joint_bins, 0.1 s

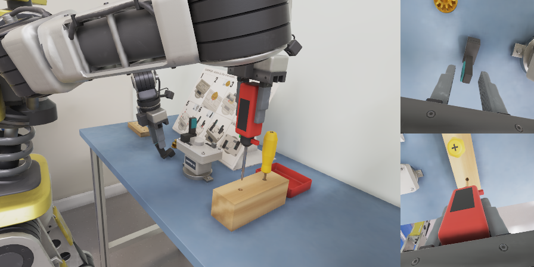R joints 113 58 -100 106 -75 96 -139, 419 -264 1102, 0 1 -100, 12 -99 -1, 42. L joints 103 26 -124 124 70 -64 109, 365 94 911, 23 3 -97, 11 -99 0, 36. Torso joints 454. Base. Camera 46 -682 1256, 49 80 -35, 86 -50 6

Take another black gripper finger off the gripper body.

128 128 128 128 128 128 128 73 139 128 134 130 143 125 123 84 128 128 128 128
